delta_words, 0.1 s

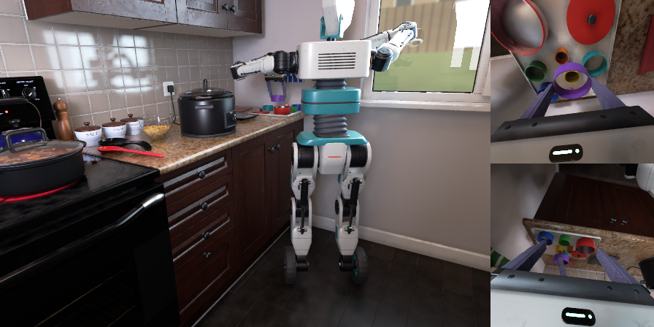R 444 142 1905, -54 77 34, -53 0 -85, 128. L 214 207 2100, 18 94 30, -85 -1 53, 92. Base. Camera 1226, -1 31 95, 100 3 0

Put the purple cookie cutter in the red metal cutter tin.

R right 0 tipaway 0 L right 2 down 1 near 38 tipnear 1 close 4 B500500500
